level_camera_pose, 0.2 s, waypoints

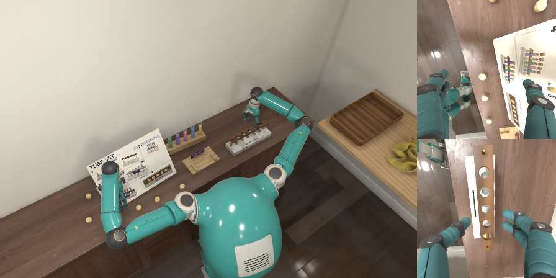R 273 1408 1286, -3 100 1, -57 -3 82, 55, tips 0 -37 145, 12 36 147, -12 36 147. L -413 1406 784, 1 100 0, -36 0 93, 126, tips 0 75 145, 12 -74 147, -12 -74 147. Base. Camera 2382, 1 77 63, 100 -2 0
R568852571497600501443497582055t500500500i500500500m500500500 L397851446501600500464500593126t500500500i500500500m500500500 B500500500

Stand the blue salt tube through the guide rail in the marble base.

R568852571497600501443497582056t500501500 L397851446501600501466500594126 B498526526
